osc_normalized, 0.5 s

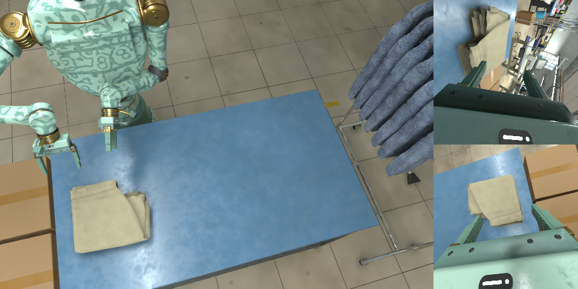R 499 -209 342, 54 -4 -84, -5 -100 1, 105. L 420 -41 258, 84 -21 -51, 49 -12 86, 79. Base. Camera 1048 144 1497, -39 16 -91, 28 96 6

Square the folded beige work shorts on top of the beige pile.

done
